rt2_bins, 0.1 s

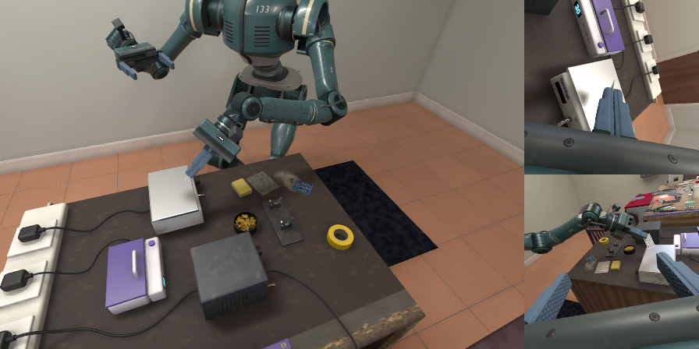R 451 -145 265, 34 92 -17, 94 -35 0, 110. L 672 130 142, 76 -34 -56, 8 -80 60, 0. Camera 1046 477 574, -68 -30 -67, -42 91 2

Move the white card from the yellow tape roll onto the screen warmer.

0 128 128 128 128 128 128 0 130 119 126 123 127 125 255
